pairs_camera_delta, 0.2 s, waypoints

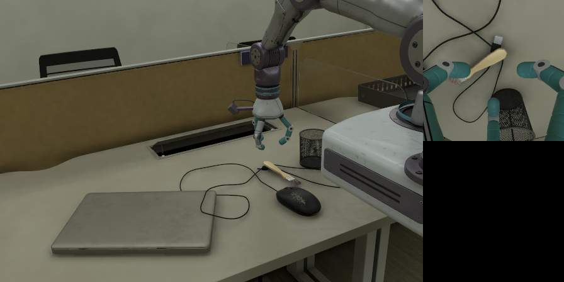R 146 6 1065, 6 92 38, 56 -35 75, 54, tips 0 -34 115, 29 17 115, -29 17 115. Camera 500, -6 -92 -38

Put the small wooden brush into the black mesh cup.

position x=+3 y=+35 z=+20 rotation rx=+0.8 ry=-0.1 rz=+0.2 grip=-11 thumb thumb_x=+0 thumb_y=+4 thumb_z=-3 index index_x=-5 index_y=-3 index_z=-3 middle middle_x=+5 middle_y=-3 middle_z=-4
